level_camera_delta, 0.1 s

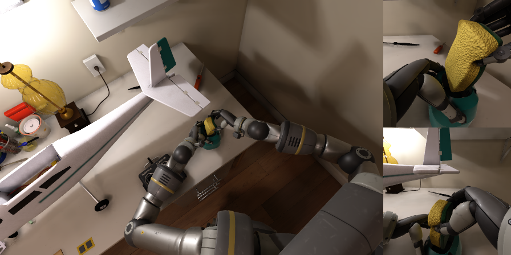R 27 802 371, -73 68 -5, -31 -26 92, 35, tips 13 13 105, 18 61 106, 3 59 106, -11 55 103, -24 54 92. L 8 897 368, 71 66 24, 32 0 -95, 81, tips 12 15 101, 17 -90 104, 4 -92 105, -10 -87 102, -24 -85 87. Camera 974, -7 91 40, 100 7 0

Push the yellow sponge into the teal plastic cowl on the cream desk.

R499511494500500500482t500515498i500493499m500495499r500499499l500500500 L500500500500500500498t497494501i499503501m500507501r502502500l500500500
